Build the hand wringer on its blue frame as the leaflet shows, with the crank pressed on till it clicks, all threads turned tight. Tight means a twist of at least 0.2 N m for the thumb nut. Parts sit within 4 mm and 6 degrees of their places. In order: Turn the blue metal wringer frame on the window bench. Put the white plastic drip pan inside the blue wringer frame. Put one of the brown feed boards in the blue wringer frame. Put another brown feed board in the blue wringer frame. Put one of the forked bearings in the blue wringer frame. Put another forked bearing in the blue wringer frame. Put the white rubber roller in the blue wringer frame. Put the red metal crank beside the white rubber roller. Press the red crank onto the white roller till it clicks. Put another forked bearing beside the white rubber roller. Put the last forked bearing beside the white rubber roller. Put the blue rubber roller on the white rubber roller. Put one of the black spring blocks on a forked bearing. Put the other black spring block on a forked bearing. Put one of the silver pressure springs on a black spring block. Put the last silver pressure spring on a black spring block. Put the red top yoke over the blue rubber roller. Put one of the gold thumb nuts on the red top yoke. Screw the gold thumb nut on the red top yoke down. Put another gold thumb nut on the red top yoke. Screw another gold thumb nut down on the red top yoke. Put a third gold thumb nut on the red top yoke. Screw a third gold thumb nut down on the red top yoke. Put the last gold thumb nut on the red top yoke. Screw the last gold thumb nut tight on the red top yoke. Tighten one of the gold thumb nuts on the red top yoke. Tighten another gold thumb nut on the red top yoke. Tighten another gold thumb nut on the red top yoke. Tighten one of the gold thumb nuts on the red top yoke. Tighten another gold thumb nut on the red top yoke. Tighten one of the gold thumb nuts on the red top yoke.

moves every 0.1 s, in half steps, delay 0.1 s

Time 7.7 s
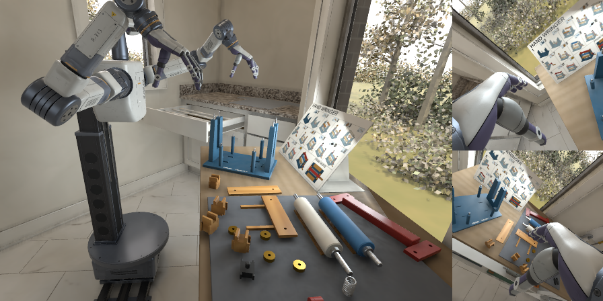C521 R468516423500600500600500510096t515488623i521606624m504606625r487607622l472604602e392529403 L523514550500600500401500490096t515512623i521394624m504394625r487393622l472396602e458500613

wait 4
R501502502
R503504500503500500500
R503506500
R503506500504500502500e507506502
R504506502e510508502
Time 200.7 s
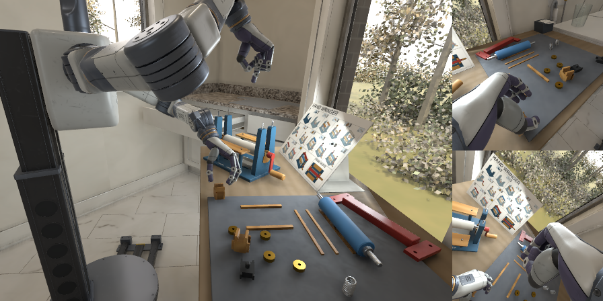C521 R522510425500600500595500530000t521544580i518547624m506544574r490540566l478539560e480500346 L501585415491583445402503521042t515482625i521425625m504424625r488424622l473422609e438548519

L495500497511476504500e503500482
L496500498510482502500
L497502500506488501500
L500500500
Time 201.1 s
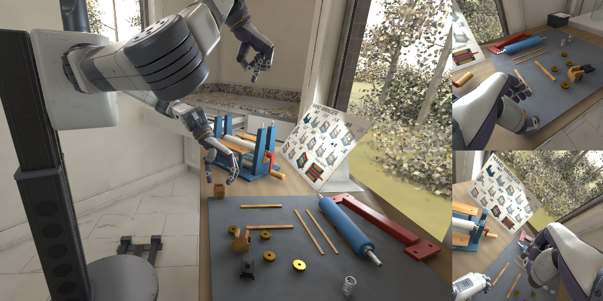C521 R522510425500600500595500530000t521544580i518547624m506544574r490540566l478539560e480500346 L500585415496586449400500508042t515482625i521425625m504424625r488424622l473422609e439548516

hold
hold
Rt500500502i499504501
Rt499498517i498518504m499501511r500499505l500499501
Rt497481538i500538504m498514534r499502527l501497514
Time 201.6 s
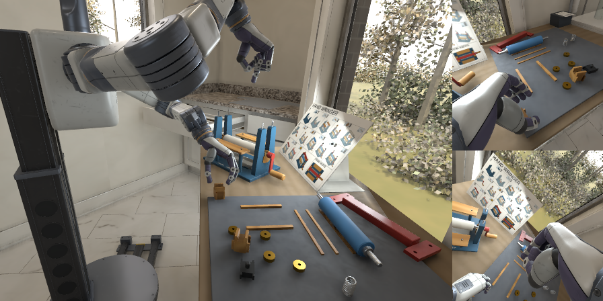C521 R522510425500600500595500530000t521544582i517550625m506544575r490540566l478539560e480500346 L500585415496586450400500508042t515482625i521425625m504424625r488424622l473422609e439548516

Rt495458540i502546500m498537546r498529551l499510539
Rt495448524i504536497m499557537r498558549l495544546
Rt497463506i504523495m500543516r499558527l493566526
Rt499481498m500525502r500535506l496550505
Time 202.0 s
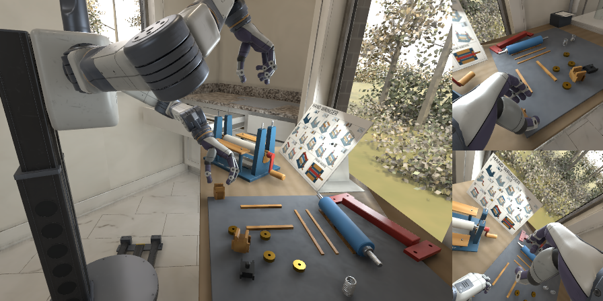C521 R522510425500600500595500530079t516499625i519599626m504588626r488579623l475563607e480500346 L500585415496586450400500508042t515482625i521425625m504424625r488424622l473422609e439548516

Rm500512499r500518498l498526493
Rm500507500
Rl500505497
hold
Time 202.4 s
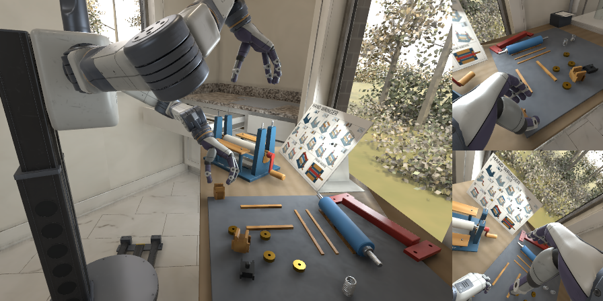C521 R522510425500600500595500530096t515488623i521602625m504606625r488606622l472603603e480500346 L500585415496586450400500508042t515482625i521425625m504424625r488424622l473422609e439548516

hold
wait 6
R495524497504500502500t500515501i500493500m500490500r500491500l500493504 L491492520503498500500
R486550493510502502500t500517501i500490500m500488500r500488500l500491505 L483480542504494502500
R477582488517502504500t500515501i500490500m500488500r500489500 L473468571507490502500
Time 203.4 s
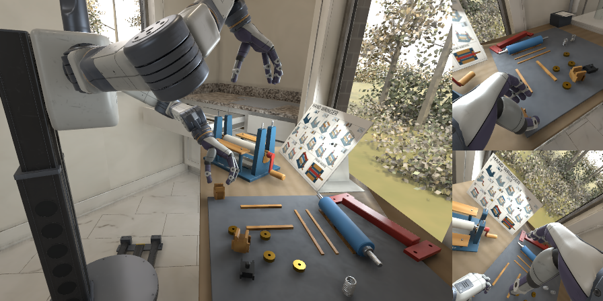C521 R521512425499600501595500530088t515496624i521598626m504601625r488601622l472601604e478502344 L499584417497587450400500507042t515482625i521425625m504424625r488424622l473422609e438548519

R472600484519502505500t500514500i500491499m500488500r500489500l501495503 L465458586508488504500e488480577
R469614481522502508500t500514500i500489500m500488500r500489500l501493503 L462452599508488504500e490462589
R468616483524504507500t500507500i500489500m500488500r500489500l501491502 L459452601508488504500e488454590
R468618483524504507500t500504500i500489500m500488500r500489500l500488501 L460452603510488502500e481458588
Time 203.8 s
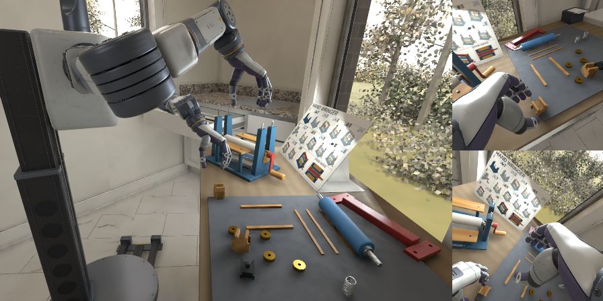C521 R516531423496599514596500529055t515514624i521584625m504585625r488587622l473591608e464506332 L493577433499589454400498499042t515482625i521425625m504424625r488424622l473422609e436543534

R468618483524504507500t500502500i500495500m500495500r500495500l500489500 L460452603511486504500e475466580
R469618481524502507500i500496500m500496500r500495500l499496500 L460452603511486504500e471464578
R470618483524502507500t500498500i501500500m499500500r500496500l500497500 L460452603509486505500e467462576
R470616483524504507500t500510499i500493499m500496499l500498500 L460452603509488505500e463460575
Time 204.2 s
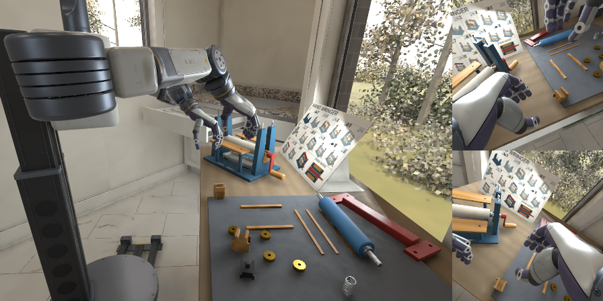C521 R510554420492595529596500527045t515517624i521576625m504577625r488578622l472580609e449506325 L485568453502592460401497490042t515482625i521425625m504424625r488424622l473422609e431536549

R472616484524504507500t500502500i500499500m500499500 L461450604509486505500e457462574
R472612484522504505500t501513498i500493499m500496499 L460454603511486504500e455462568
R472604484519502505500t500497500i500503500m500501500 L460452603511486504500e451458566
R475584489517502504500 L460452603511488504500e444456567
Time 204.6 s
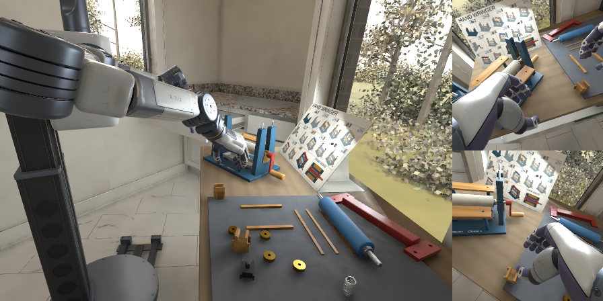C521 R505575417489590543597500525033t516524623i521571625m504574625r488576622l473578609e445505324 L478559473503594466402496480042t515482625i521425625m504424625r488424622l473422609e422529563

R482560491511502504500m500502501 L461452604509488505500e438456564
R492530496 L461452604509486505500e433460563
R499510498503500500500 L460452603509486505500e430458557
L460452603511486504500
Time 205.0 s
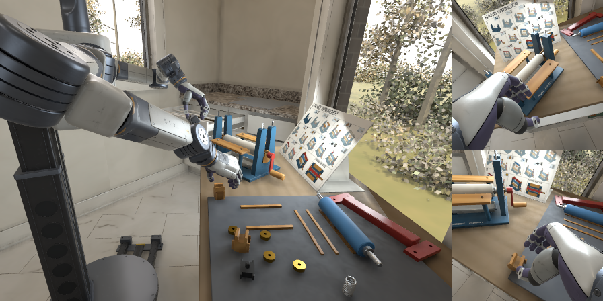C521 R501585416488586549597500524042t515519624i521575625m504576625r488576622l473578609e445506324 L471550492503596472404495471042t515482625i521425625m504424625r488424622l473422609e410521575

R500500500500500500500 L462452601511488504500
L462452601510486502500e415452544
L462452601508486504500e409452541
L460452603509486505500e410454532
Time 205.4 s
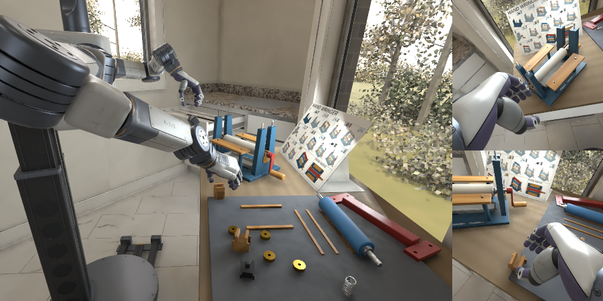C521 R501585416488586549597500524042t515519624i521576625m504576626r488576622l473578609e445506324 L463541512504598478408495462042t515482625i521425625m504424625r488424622l473422609e393513583

L462454601509488505500
L460452603511486504500
L462454601510486502500
L462452601510486502500
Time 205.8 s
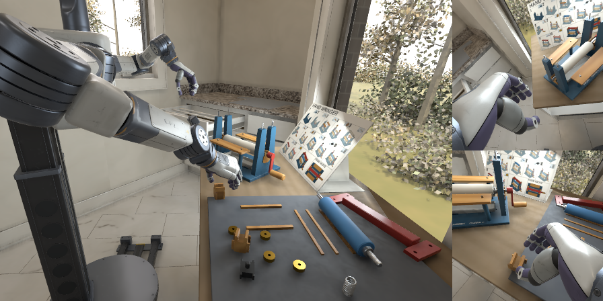C521 R501585416488586549597500524042t515519624i521576625m504576626r488576622l473578609e446506324 L455532532503599485411496454042t515482625i521425625m504424625r488424622l473422609e376507588

L462452601510486502500
L461452604511486504500
L460454603509486505500
L462452601509486505500
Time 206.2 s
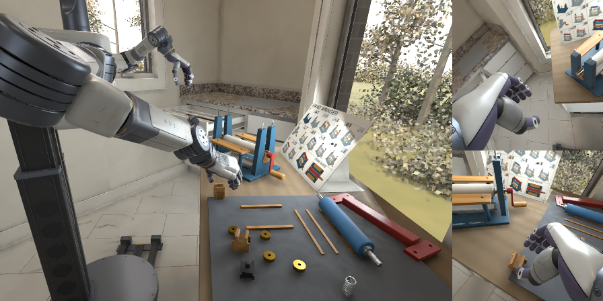C521 R501585416488586549597500524042t515519624i521576625m504576626r488576622l473578609e446506324 L448523551502600491416497446042t515482625i521425625m504424625r488424622l473422609e362505588

L463452600510486502500
L465454599510488502500
L466458590510488502500
L473468571508490504500
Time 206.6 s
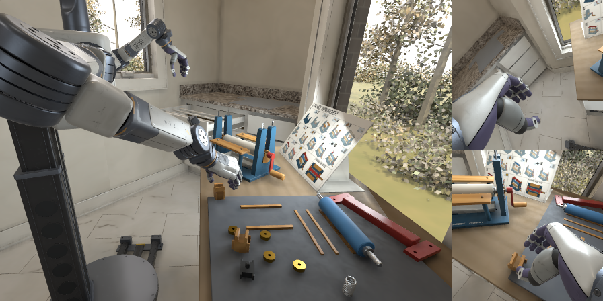C521 R501585416488586549597500524042t515519624i521576625m504576626r488576622l473578609e446506324 L441514570501600497421499439042t515482625i521425625m504424625r488424622l473422609e353504588

L481478549
L492488525503496500500
hold
hold
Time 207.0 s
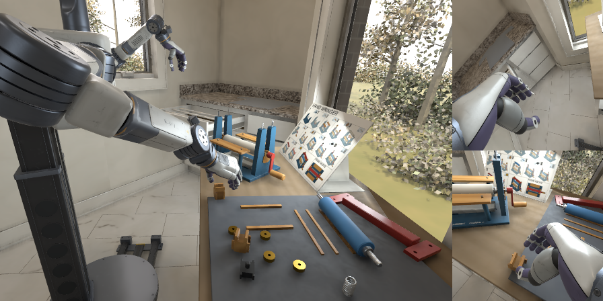C521 R501585416488586549597500524042t515519624i521576625m504576626r488576622l473578609e446506324 L438510579500600500424500435042t515482625i521425625m504424625r488424622l473422609e351503587

hold
R500516500
R501532502
R503544500
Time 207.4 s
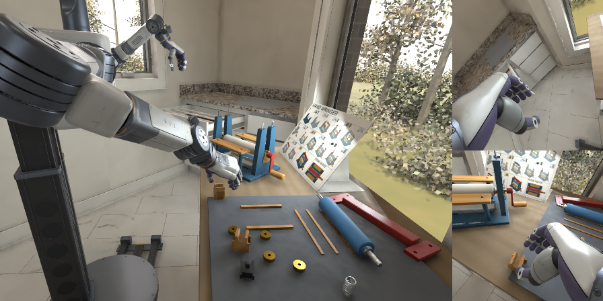C521 R501587416488586549597500524042t515519624i521576625m504576626r488576622l473578609e447507324 L438510579500600500424500435042t515482625i521425625m504424625r488424622l473422609e351503587

R503542500499502498500
R500538500
R500532500
R497520500
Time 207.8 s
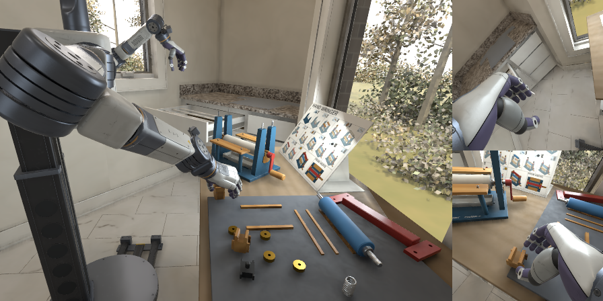C521 R502595416489587549597500523042t515519624i521576625m504576626r488576622l473578609e450510326 L438510579500600500424500435042t515482625i521425625m504424625r488424622l473422609e351503587

hold
hold
R500500500
hold
Rt506508501i500492501
